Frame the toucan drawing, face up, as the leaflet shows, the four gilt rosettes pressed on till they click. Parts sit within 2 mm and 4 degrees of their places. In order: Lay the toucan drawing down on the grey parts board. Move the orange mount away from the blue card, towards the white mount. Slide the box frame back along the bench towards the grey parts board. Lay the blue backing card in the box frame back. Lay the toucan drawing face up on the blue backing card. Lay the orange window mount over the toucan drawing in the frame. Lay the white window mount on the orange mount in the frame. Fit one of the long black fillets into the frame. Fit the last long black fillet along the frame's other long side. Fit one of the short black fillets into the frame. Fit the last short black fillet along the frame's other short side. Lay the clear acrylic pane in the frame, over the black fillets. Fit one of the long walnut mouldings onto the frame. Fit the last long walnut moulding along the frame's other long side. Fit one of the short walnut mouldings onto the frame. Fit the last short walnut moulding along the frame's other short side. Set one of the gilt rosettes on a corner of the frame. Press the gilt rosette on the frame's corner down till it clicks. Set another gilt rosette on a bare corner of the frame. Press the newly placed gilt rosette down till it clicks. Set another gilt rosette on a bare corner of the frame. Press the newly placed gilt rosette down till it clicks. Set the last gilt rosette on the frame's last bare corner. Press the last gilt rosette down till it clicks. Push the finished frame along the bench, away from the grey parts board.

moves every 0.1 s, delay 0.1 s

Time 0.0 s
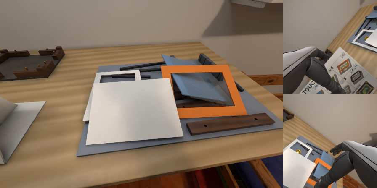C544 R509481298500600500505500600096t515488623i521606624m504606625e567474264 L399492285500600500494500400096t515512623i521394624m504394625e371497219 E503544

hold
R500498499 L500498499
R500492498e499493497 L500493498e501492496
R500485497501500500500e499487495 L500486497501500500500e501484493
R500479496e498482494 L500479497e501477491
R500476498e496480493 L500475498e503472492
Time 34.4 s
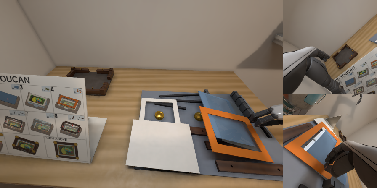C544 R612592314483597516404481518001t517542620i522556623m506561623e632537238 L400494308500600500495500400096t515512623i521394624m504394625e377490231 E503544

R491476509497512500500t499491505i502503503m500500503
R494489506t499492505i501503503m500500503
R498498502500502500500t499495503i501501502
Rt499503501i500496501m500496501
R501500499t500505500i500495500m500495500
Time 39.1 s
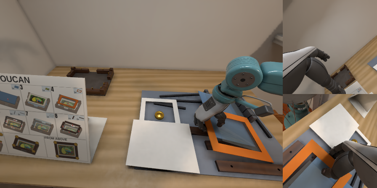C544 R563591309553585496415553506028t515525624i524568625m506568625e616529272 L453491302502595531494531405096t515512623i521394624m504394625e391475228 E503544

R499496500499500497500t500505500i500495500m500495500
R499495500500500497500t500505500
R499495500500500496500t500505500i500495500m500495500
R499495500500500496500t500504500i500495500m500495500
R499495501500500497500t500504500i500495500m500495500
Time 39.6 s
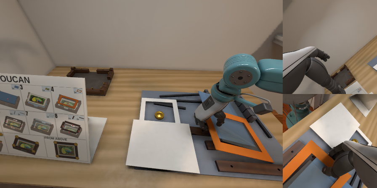C544 R563589309558582496419558506017t515531624i524563625m506563625e614527274 L454491302502595531494531405096t515512623i521394624m504394625e391475228 E503544

R499495500500500497500t500504500i500495500m500495500
R499495500500500496500t500504500i500495500m500495500
R501494500t500504500i500495500m500495500
R503491500499500498500t500505500i500494500m500494500e497492501
R507484499499500498500t499505500i500494500m500494500
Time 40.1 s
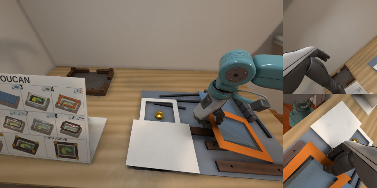C544 R563586309562578496422562506004t516536624i524556626m506556626e612524276 L453491302502595531494531405096t515512623i521394624m504394625e391475228 E503544

R512476499500500499500t500502500i499496500m500498500
R519468499501500504500t501510496i498495498m499496497
R525462498501501510500t502520492i497492496m499492495
R531461497501501514500t503526488i497489494m499489493
R536463497501500516500
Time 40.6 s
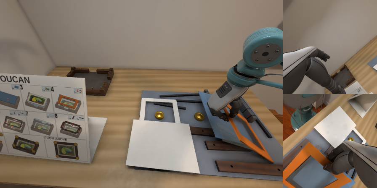C544 R570573308557582496418558506000t515539624i524553626m506552625e618521268 L453491302502595531494531405096t515512623i521394624m504394625e391475228 E503544

R540467498501500516500t503524489i497488495m499488494
R543471497501500516500
R545476497501500517500
R545480497501500516500
R541486497500500514500
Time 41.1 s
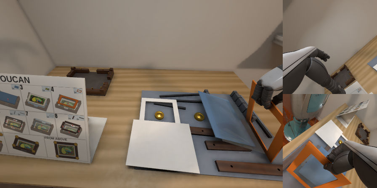C544 R593555307526596498404526508000t516540624i523552625m509551625e629526247 L453491302502595531494531405096t515512623i521394624m504394625e391475228 E503544

R535490497500500511500e504502489
R525494498501500508500e502500493
R515496499501500504500e501500497
R506499500500500501500e500500500
Re500500501
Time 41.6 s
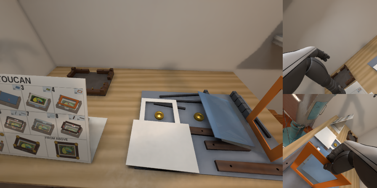C544 R606552306511599500401511507000t516539624i523552625m509551625e630527243 L454491303502595531494531405096t515512623i521394624m504394625e391475228 E503544

R500500500
hold
R500499500
R500494500
R500487500
R499475500
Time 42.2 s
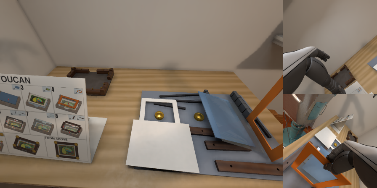C544 R606551306511599499401511507000t516539624i523552625m509551625e630527243 L454491303502595531494531405096t515512623i521394624m504394625e391475228 E503544

R500463500
R500454500e492480513
R500450500e489473516
R499451500e487467511
R499458501e486463505
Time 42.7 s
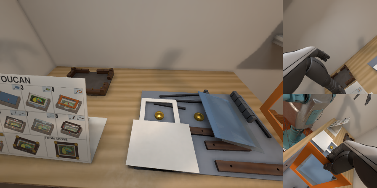C544 R606531306511599500401511507000t516539624i523552625m509551625e627518249 L454491303502595531494531405096t515512623i521394624m504394625e391475228 E503544

R500469500e488467500
R500481499e492479498
R500492500e496489499
Rt502525489i498489496m497489494
R500500500
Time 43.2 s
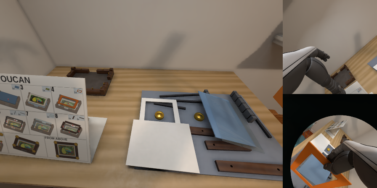C544 R606517306511599499401511507000t516539624i523552625m509551625e622505250 L454491303501595531494531405096t515512623i521394624m504394625e391475228 E503544

hold
B501501501
B505507509
B513517524
B522529541
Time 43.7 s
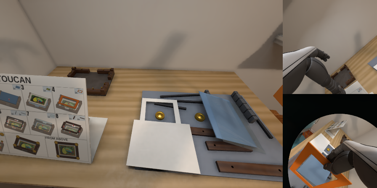C544 R606517306510599500401510508000t516539624i523552626m509551625e619505253 L454490302501595531494531405096t515512623i521394624m504394625e389475228 E503544

B529539553
B533545560
R499499500 B533546561
B530542557
Ri498490495m496488493 B525535548
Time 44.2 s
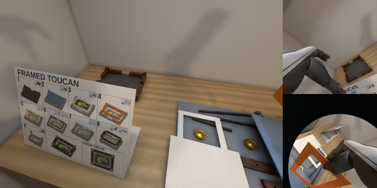C544 R606517306511599499401511507000t516539624i523552626m509551625e622504250 L453491303502595531494531405096t515512623i521394624m504394625e391475228 E503544

B518524534
B509511517
Ri498491496
hold
hold
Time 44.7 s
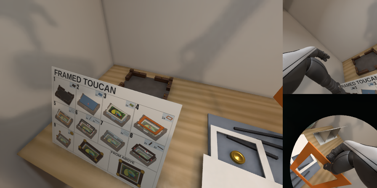C544 R606516306511599499401511507000t516539624i524552625m509551624e622504250 L453491303502595531494531405096t515512623i521394624m504394625e391475228 E503544

hold
hold
hold
Ri497492497
E488502
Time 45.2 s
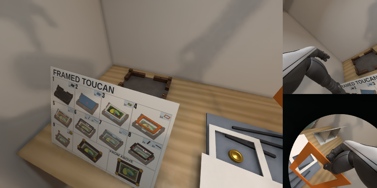C544 R606516306511599499401511507000t516539624i525552625m508551624e621504250 L454491303502595531494531405096t515512623i521394624m504394625e391475228 E503544

E461506
E429511
Ri498490496 E405515
E399516
E415514
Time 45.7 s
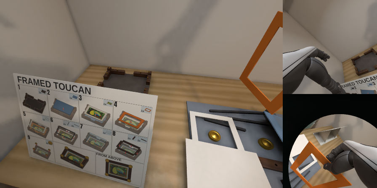C547 R579516335511599503403511478000t517540624i524553625m508551624e610503287 L434490287492595530523531408096t515512623i521394624m504394625e397474198 E486547

E447509
Ri497492497
hold
hold
hold
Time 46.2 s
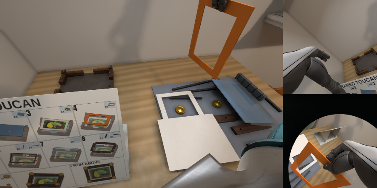C549 R552515353510599505411511455000t517540624i524553626m508551624e594503313 L423489271485595527544531416096t515512623i521394624m504394625e408473175 E472549

hold
Ri497491496m497489494
R501502500500501500500
R503510498500503500500
R507520495500506500500
R512534492500511501500
R515545490500515502500
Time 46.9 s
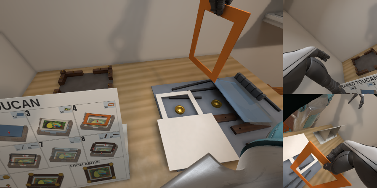C549 R554521351510599505409511461000t517540624i524553625m509551624e601510310 L423489271485595527544531416096t515512623i521394624m504394625e408473175 E472549

R516548489499516502500i498490496
R514543490499515501500
R510531492500511501500
R506519495500506501500
R503508498
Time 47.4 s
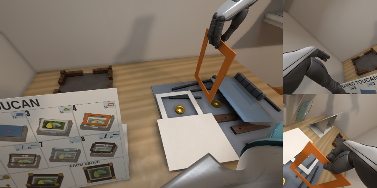C549 R561542346509600502402509485000t517540624i524553625m509551625e614527301 L423489271486595527544531416096t515512623i521394624m504394625e408473175 E472549

R501502500499501500500
hold
R500500500500500500500
hold
R499502500500498500500
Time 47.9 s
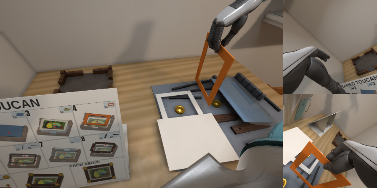C549 R561543346508600501401508486000t517540624i524553625m509551625e614527301 L423489271485595527544531416096t515512623i521394624m504394625e408473175 E472549

R499505499500497500500
R499510499499495500500
R498512499499494501500
R498510499499494501500
R499507499500496500500
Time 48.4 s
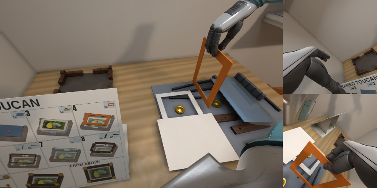C549 R560548346507600501403507477000t517540624i524553625m509551625e614528301 L423489271485595527544531416096t515512623i521394624m504394625e408473175 E472549

hold
hold
hold
R493501500500500498500t501518493i498494498m497491496
R485503498501501495500t500505498i499498499m499498499
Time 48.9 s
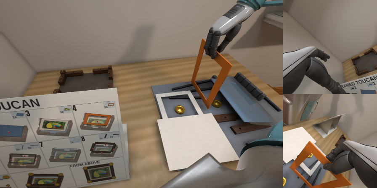C549 R560549345508600501403508476000t517540624i524553625m508551625e614528301 L423489271485595527544531416096t515512623i521394624m504394625e408473175 E472549

R473506496502502492500t500499500i500501500m500501500
R465508495502502491500t500499500i500501500m501501500
R464511495502501492500t500499500i500502500m501502500
R468513495501501494500t500498500i500503500m501502500
R472514496501501495500t500494500i500506500m501508500
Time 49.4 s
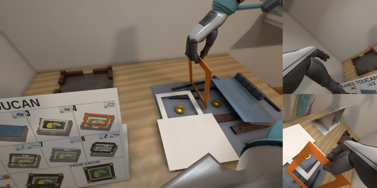C549 R544554343523597504405523479003t517537624i524555625m509554625e608522308 L423489271485595527544531416096t515512623i521394624m504394625e408473175 E472549

R473514496501501495500t499488500i500511500m500514500
R473517496501501495500i500512500m500513500e486488511
R473521496501501496500t499493500m498509500
R473523496502501496500m497503500
R474525496502501495500
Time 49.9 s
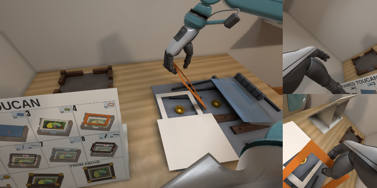C549 R531562342531595505407532481027t516526624i524568625m508568625e601517313 L423489271485595527544531416096t515512623i521394624m504394625e408473175 E472549

R477526497502501495500
R481529497501501495500
R483531497501501495500e480496512
R483533497501501495500
R482541497502502493500
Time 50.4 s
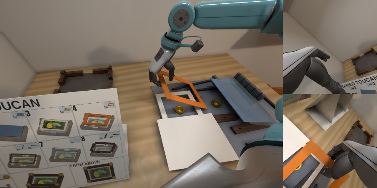C549 R520577340541591506410542484028t515525624i524569625m506568625e590515321 L423489271485595527544531416096t515512623i521394624m504394625e408473175 E472549

R484549497502502492500
R488546498502502493500
R494537499502501495500e478508510
R498526500501500497500e486506506
R499517500e494504503
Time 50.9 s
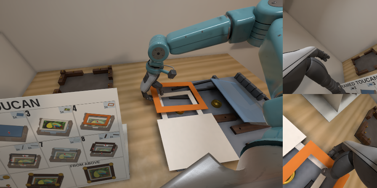C549 R515599339552585508416553488028t515525624i524569626m506568625e575518328 L423489271485595527544531416096t515512623i521394624m504394625e408473175 E472549

R496509500500500502500
R493503499
R491500499500500503500
R491499498500500503500
R492499499500500503500
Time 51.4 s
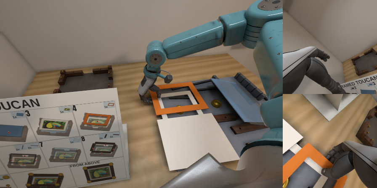C549 R511602338550586507414550488028t515525624i524569625m506568625e572520330 L423489271485595527544531416096t515512623i521394624m504394625e408473175 E472549

R492498499500500503500
R493493499499500503500
R495487499499500502500
R499482500500500502500
R503479500500500503500
